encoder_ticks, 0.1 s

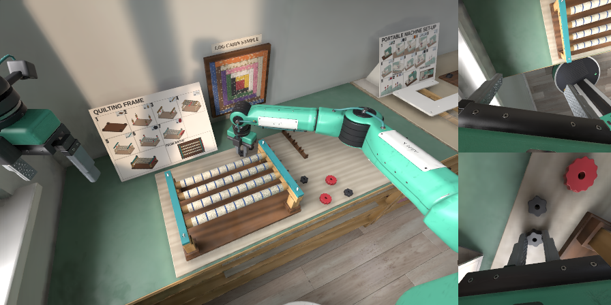R joints 79 36 -86 65 -97 84 -76, 735 -312 25, 0 -1 -100, -96 -26 0, 26. L joints 120 28 -96 68 112 -107 -3, 664 196 426, 0 0 -100, -71 -71 0, 110. Torso joints 578. Base. Camera 296 112 709, 52 -42 -75, -67 -74 -5
2949,2461,1069,2789,940,3004,1180,26,3416,2363,957,2822,3319,827,2015,110,578,0,0,2048

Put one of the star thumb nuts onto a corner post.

2952,2463,1070,2792,942,3008,1181,0,3416,2363,957,2822,3319,827,2015,110,578,0,0,2048
